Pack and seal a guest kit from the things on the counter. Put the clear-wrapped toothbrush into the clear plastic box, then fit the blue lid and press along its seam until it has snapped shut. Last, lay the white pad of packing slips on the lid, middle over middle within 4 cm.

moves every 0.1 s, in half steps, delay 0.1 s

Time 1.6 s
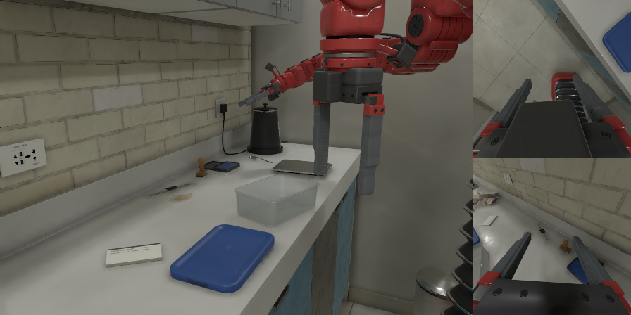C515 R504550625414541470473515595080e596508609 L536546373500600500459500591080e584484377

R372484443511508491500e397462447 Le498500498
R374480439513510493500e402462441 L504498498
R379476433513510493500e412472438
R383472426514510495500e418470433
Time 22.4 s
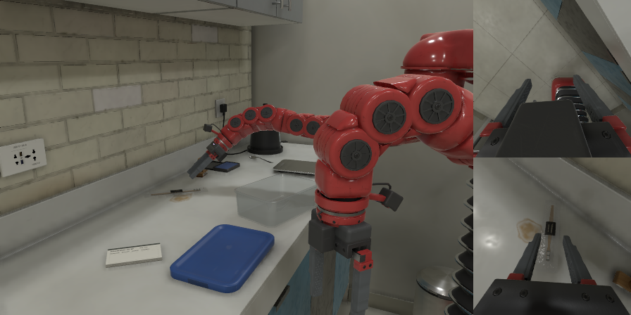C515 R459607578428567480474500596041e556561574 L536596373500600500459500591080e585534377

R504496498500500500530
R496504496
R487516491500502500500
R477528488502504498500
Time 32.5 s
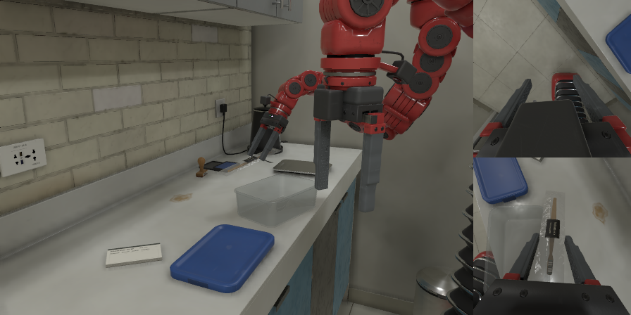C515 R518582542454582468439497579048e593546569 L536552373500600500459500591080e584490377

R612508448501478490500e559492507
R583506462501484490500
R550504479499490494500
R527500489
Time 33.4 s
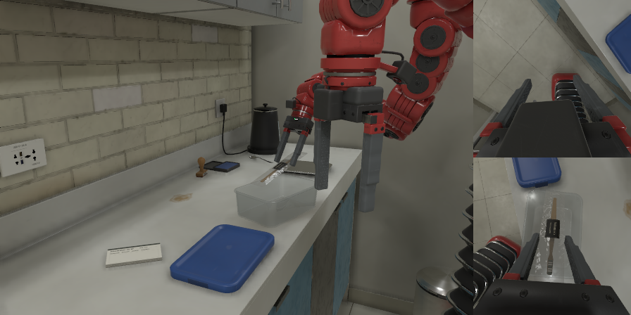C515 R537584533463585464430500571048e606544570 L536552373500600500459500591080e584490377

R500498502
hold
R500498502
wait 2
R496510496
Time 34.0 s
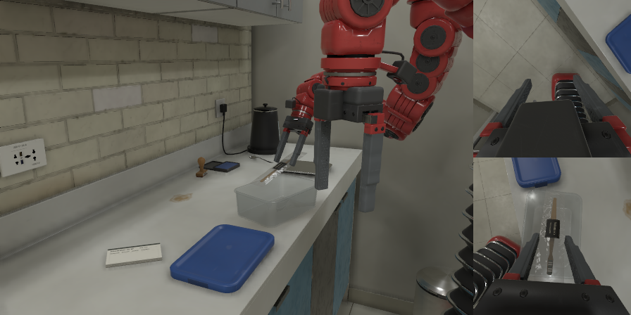C515 R536584533463585464430500571048e606545570 L536552373500600500459500591080e584490377

R491526493500500498500
R489550493
R493568495
R498580498e509558471
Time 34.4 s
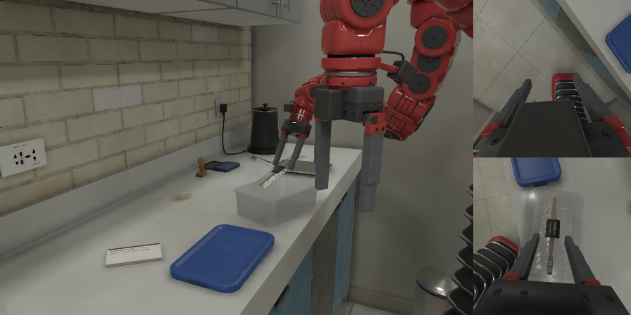C515 R535588532464586463429501571048e605547569 L536552373500600500459500591080e584490377

R500584500e513560471
R502586500e513560471
R502584500
R504570500
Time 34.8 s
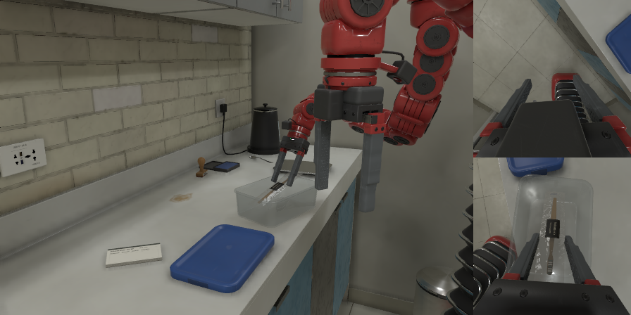C515 R534601532464586463429501571048e606556565 L536552373500600500459500591080e585490377

R504554502
R504538504
R505534506
R506534503
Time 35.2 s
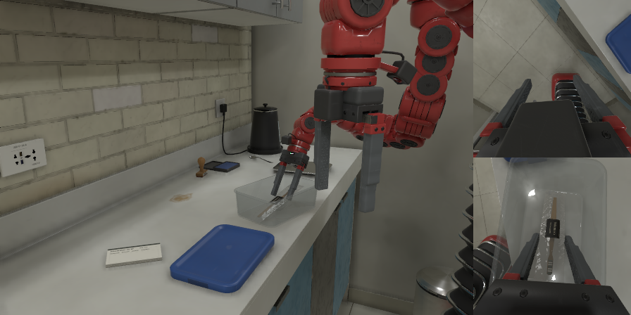C515 R534611532464586463429501571048e608561562 L536552373500600500459500591080e584490377

R506532503
R504522502
hold
R502502500502500500500
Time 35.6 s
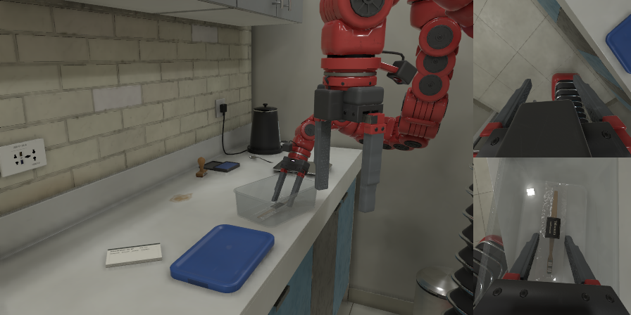C515 R535617532464586463430501571048e610564561 L536552373500600500459500591080e584490377

hold
hold
hold
R502498500500500500516
hold
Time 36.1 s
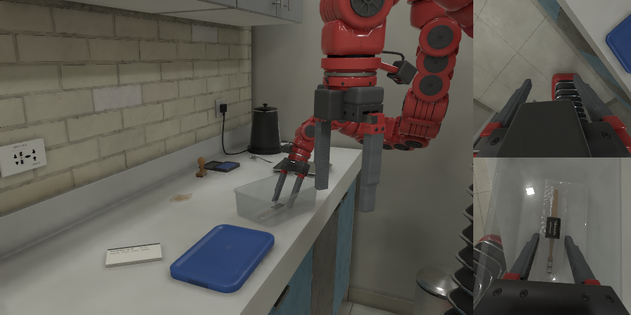C515 R535617532463586464430500571048e610564560 L536552373500600500459500591080e584490377

hold
hold
hold
hold
R500484502
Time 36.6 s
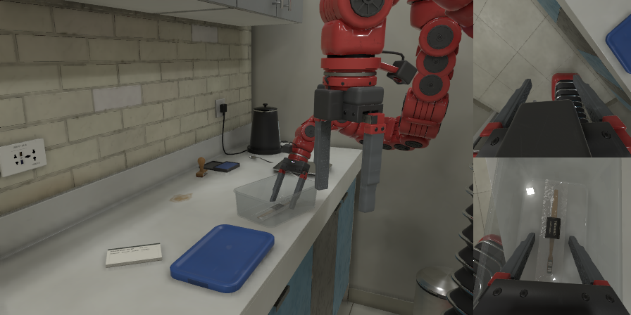C515 R535617532464586464430500571064e610564560 L536552373500600500459500591080e584490377

R500464500
R500434500
R502406500e484452524
R504386502
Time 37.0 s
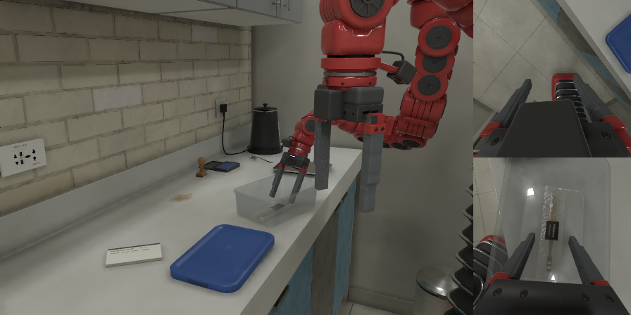C515 R535609532463586464430499571064e609560562 L536552373500600500459500591080e584490377

R504376502
R504384502e473426535
R504404502e479430532
R502432500e482448522
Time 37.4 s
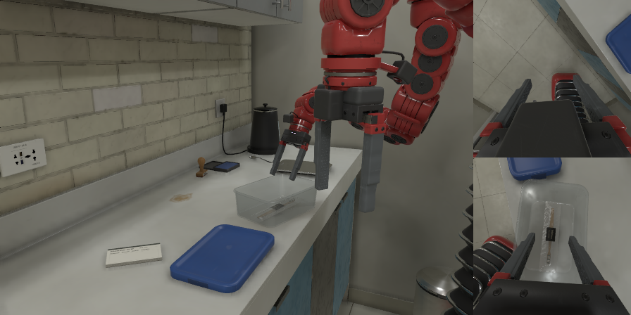C515 R535592532463586465430499571064e606552566 L536552373500600500459500591080e584490377

Re487472511
hold
hold
R504496500
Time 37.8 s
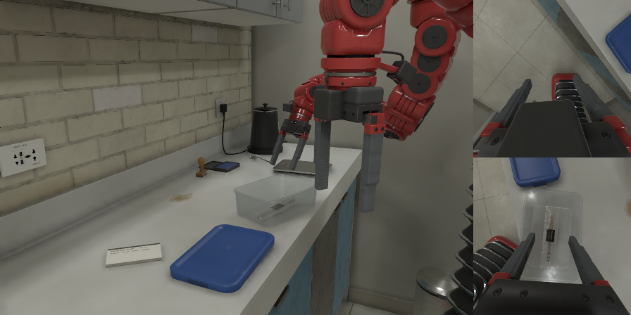C515 R535586532463586464430500571064e604545569 L536552373500600500459500591080e584490377

hold
R500498498500500500472
R486498483498498500500
R468498463498494500500
R446498437496490502500
R428500416496488504500
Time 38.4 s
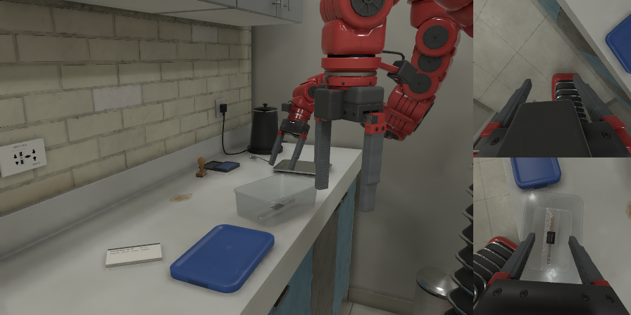C515 R533586530464586463429501570064e602546568 L536552373500600500459500591080e585490377

R417504405496486504500
R415506399496486504500
R412510398494486505500
R412510398495486507500
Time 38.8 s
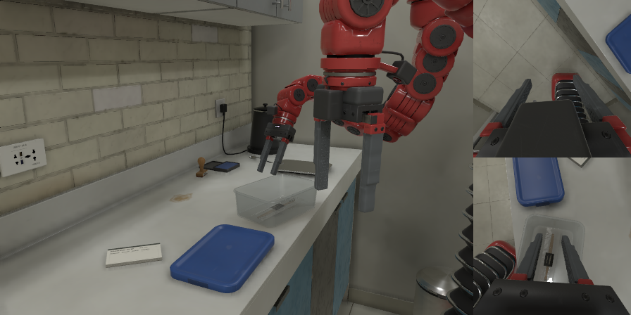C515 R518587514467584457423502564036e583549558 L536552373500600500459500591080e585490377

R412512398495486507500
R413512400497488506500
R412512398497488506500
R410512398497488506500
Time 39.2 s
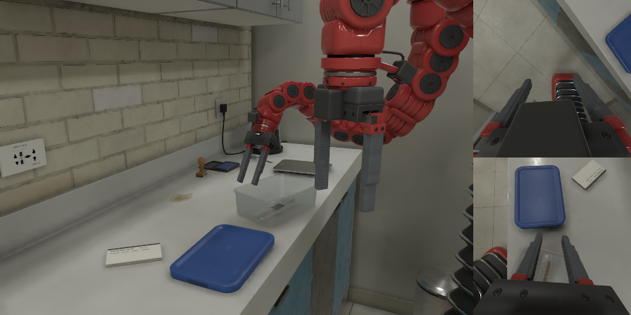C515 R506589500468582452418503558036e571551548 L536552373500600500459500591080e585490377

R412514398495488507500
R412516398495488509500
R411518400495488511500
R415522403497488508500
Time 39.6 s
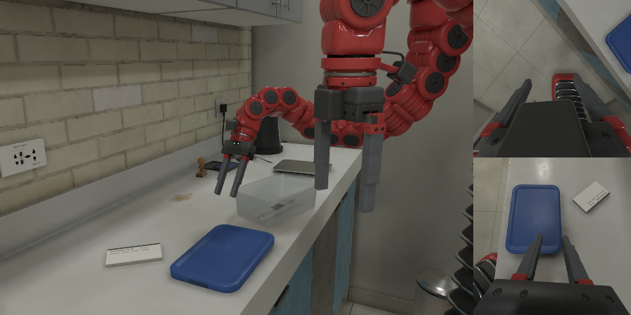C515 R491592484471579447414503551036e557552532 L536552373500600500459500591080e585490377

R428520418497490508500
R448518434499492506500
R468508463
R486502481
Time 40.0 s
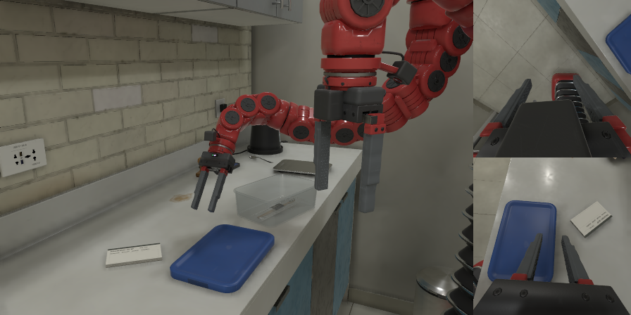C515 R479596470473577442411502545036e547550516 L536552373500600500459500591080e585490377

hold
hold
hold
hold
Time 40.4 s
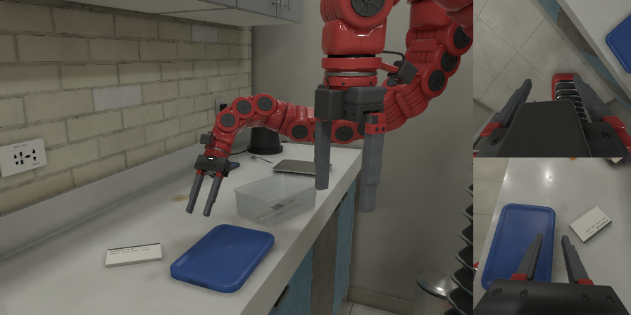C515 R477596467472577442410500544036e546549514 L536552373500600500459500591080e585490377

hold
hold
R500496504
hold
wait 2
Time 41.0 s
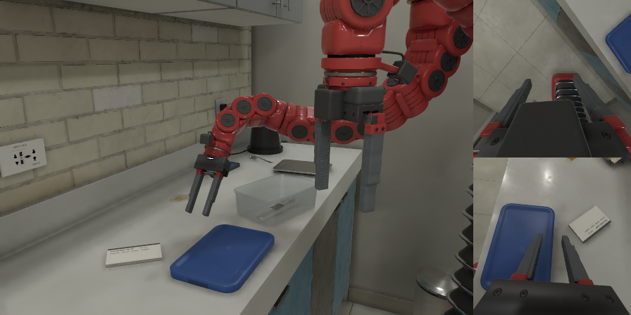C515 R477596467471577442410500545036e546549514 L536552373500600500459500591080e585490377

hold
R502510500500500500497
R500524496
R497544492
R495556490
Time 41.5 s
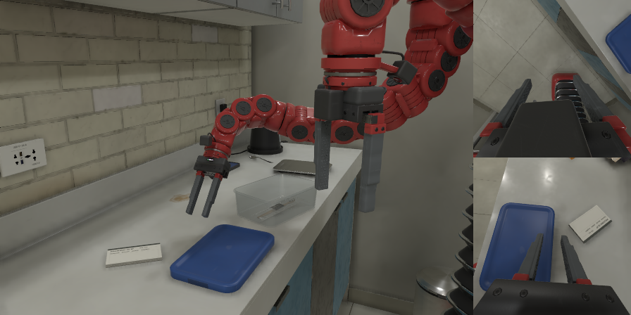C515 R476598467472577442410501544033e545550513 L536552373500600500459500591080e585490377

R495564488
R499568488
R499560492
R502550498500500502500
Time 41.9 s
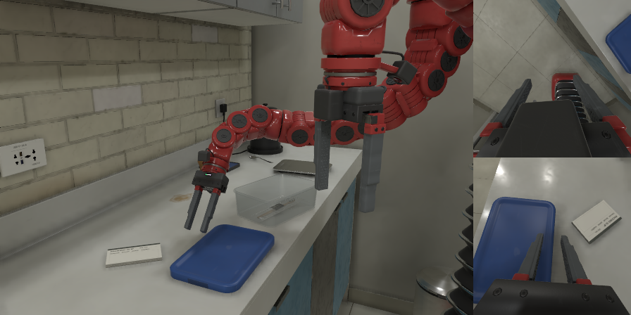C515 R475608465472577442410501544033e544553510 L536552373500600500459500591080e585490377

R504536500
R504524502
hold
hold
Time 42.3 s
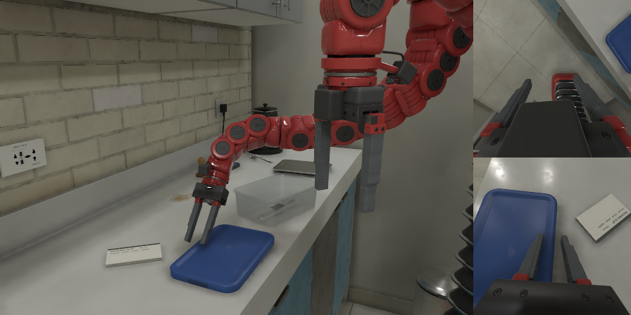C515 R475615465472576442410500544033e544555509 L536552373500600500459500591080e585490377

hold
hold
R502500502500500500467
hold
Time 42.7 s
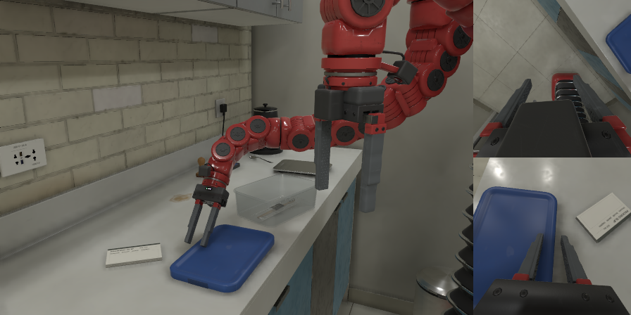C515 R475615465471576442410500544033e544556509 L536552373500600500459500591080e585490377

hold
hold
hold
hold
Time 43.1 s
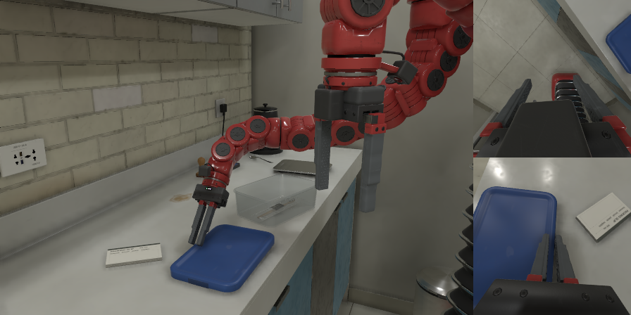C515 R475615465472576442410500544011e544556509 L536552373500600500459500591080e585490377

R502488502
R502470502
R502440500
R502412500500500500500
R502392498
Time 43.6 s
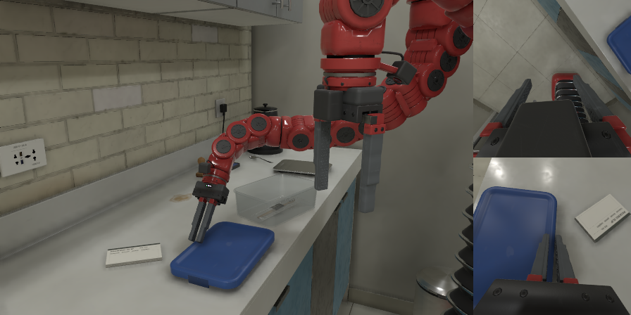C515 R475612465471577443410500544011e545555509 L536552373500600500459500591080e585490377

R502382498
R500396500
R502432500
hold
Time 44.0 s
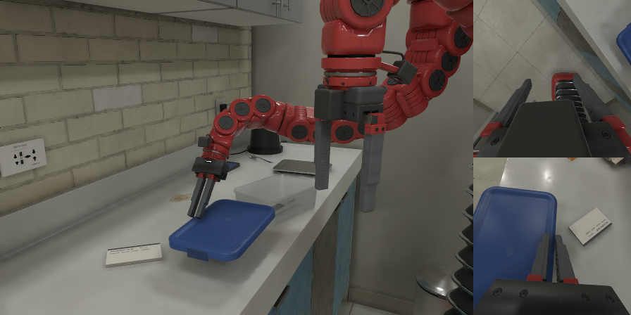C515 R475596465471577443410499544011e545548511 L536552373500600500459500591080e585490377

R502486500
hold
hold
hold
hold
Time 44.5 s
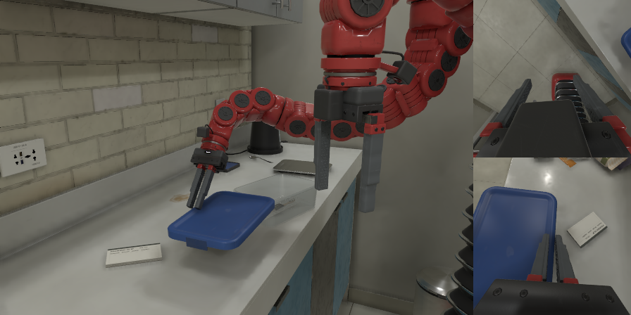C515 R475592465472577442410500544011e544546512 L536552373500600500459500591080e585490377

hold
hold
R504498500
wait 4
R512488521500502500500
R524480544500506502500
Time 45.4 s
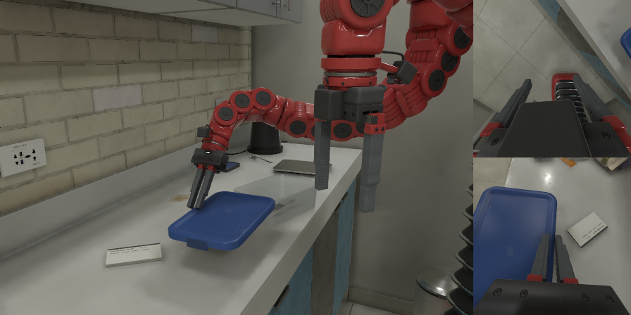C515 R475592465472577442410500544011e544546512 L536552373500600500459500591080e585490377

R541470575498510502500
R553464594496512502500
R562466611496512502500
R565470615496512502500
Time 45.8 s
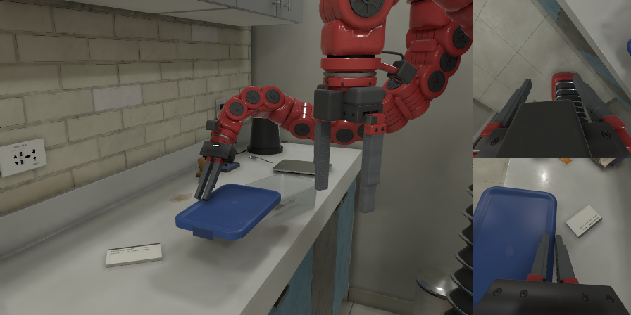C515 R480588474467576444413498549011e550549522 L536552373500600501459500591080e585490377

R567480618498512502500e577504614
R569488616496512500500e580502607 Le498498500
R571494618496514500500
R571496618496514502500
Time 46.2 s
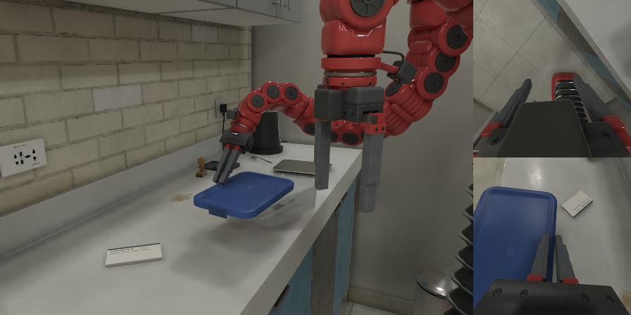C515 R490585493462575446417497555011e563550540 L536552373500600500459500591080e585490377

R569494622498514502500
R569496622498514502500
R567496622498514502500
R567496622496514502500
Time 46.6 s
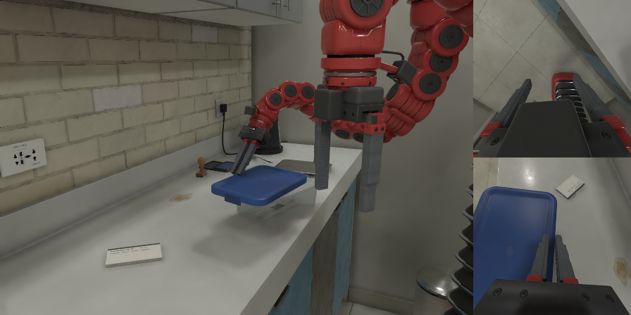C515 R501584512456574449421496562011e578550556 L536552373500600500459500591080e585490377

R569496622496514504500e590512562
R567496618496514504500e587514554
R559496601498512504500e572512542
R545496578498510502500
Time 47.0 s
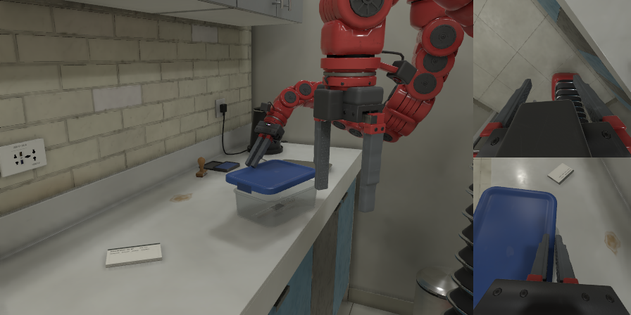C515 R512584531451573452427495568011e593552566 L536552373500600500459500591080e585490377

R526496548
R514498525
hold
hold
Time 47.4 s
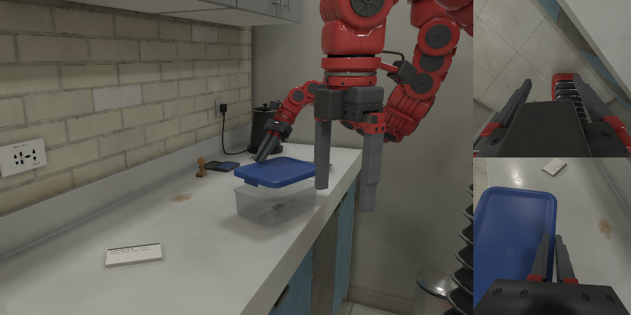C515 R518584541448572454430494571011e600552570 L536552373500600500459500591080e585490377

hold
hold
R502510500
R502524500
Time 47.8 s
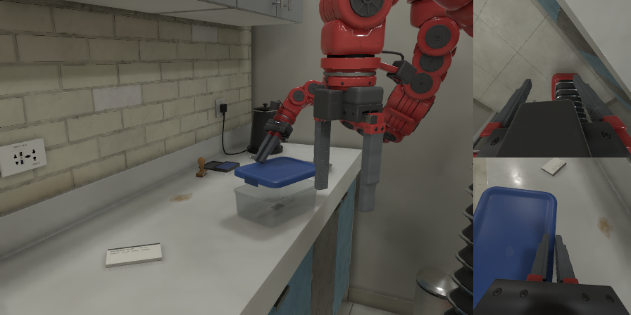C515 R518584541448572454430494571011e600552570 L536552373500600500459500591080e585490377

R502536500
R502540500500502500500
R502538500
R502536500
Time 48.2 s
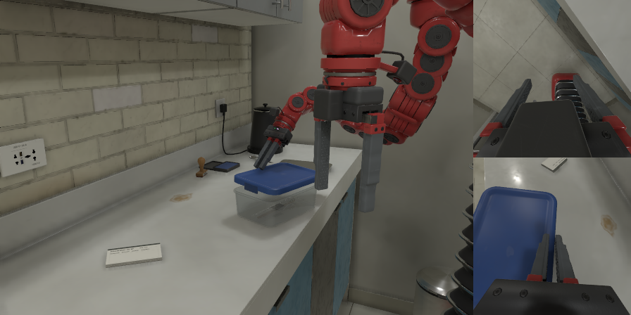C515 R518590541448572454430495571011e601555569 L536552373500600500459500591080e585490377

R502526500
R500514498
R490504499
R482500500
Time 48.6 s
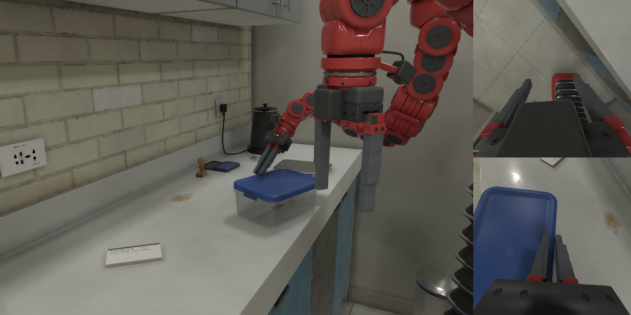C515 R517595541447572454430494572011e601558568 L536552373500600500459500591080e585490377

R478500500
R480500500500500498500
R484504499500500496500
R488508499497500494500
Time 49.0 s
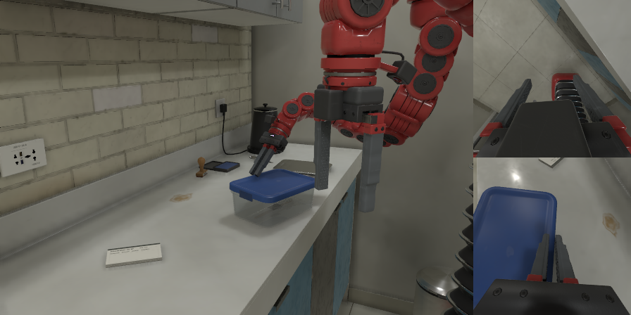C515 R514595541448572454430495571011e598558567 L536552373500600500459500591080e585490377

R494510501497502494500
R496512500499500494500
R498508500499500494500
R500502500500500496500
